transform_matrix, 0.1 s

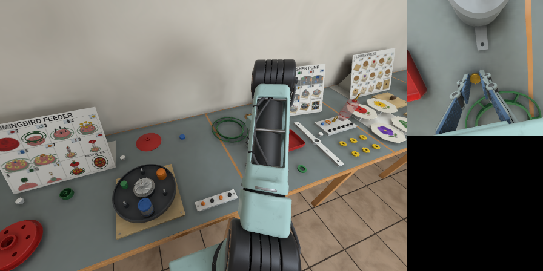R 521 -331 26, -1 1 -100, -7 100 1, 24. Base. Camera -3 110 728, 67 -22 -71, -31 -95 0
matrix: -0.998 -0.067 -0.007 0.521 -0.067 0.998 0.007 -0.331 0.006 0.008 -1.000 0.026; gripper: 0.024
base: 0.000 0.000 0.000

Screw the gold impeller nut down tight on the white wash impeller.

matrix: -0.998 -0.067 -0.005 0.521 -0.067 0.998 0.006 -0.330 0.004 0.007 -1.000 0.028; gripper: 0.001
